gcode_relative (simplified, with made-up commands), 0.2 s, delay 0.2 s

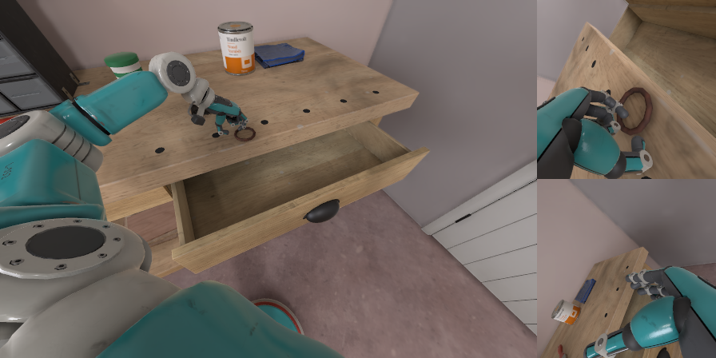R 333 -158 1202, 30 95 7, 91 -26 -31, 63, tips 10 -8 81, 14 69 82, 3 70 83, -8 70 80, -19 69 68. L 360 297 979, 2 -1 -100, -83 55 -3, 13, tips 11 -15 72, 11 -47 73, 4 -28 49, -7 -27 44, -14 -26 39. Camera 103 40 1247, 53 33 -79, 53 -85 0

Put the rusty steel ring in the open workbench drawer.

T2 G91 G1 X0.1 Y-1.4 Z-0.5 A0.0 B0.0 C0.0 S12.1
